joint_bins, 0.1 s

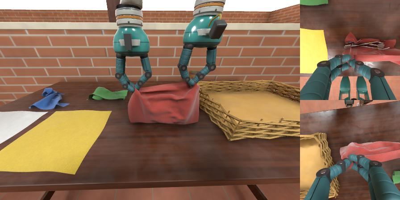R joints 93 51 -75 93 94 -87 -26, 490 -128 169, 0 0 -100, 4 100 0, 0, tips 0 -6 143, 12 6 145, -12 7 146. L joints 97 39 -79 87 -86 85 -24, 487 46 149, 0 0 -100, -4 -100 0, 0, tips 0 6 142, 12 -6 144, -12 -7 145. Torso joints 479. Base. Head 0 29. Camera 199 0 260, 88 0 -48, 0 -100 0

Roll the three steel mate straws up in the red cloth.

128 128 128 128 128 128 128 0 128 128 128 128 128 128 128 128 128 128 128 128 128 128 128 128 1 128 128 128 128 128 128 128 128 128 128 128 128 128 128 128
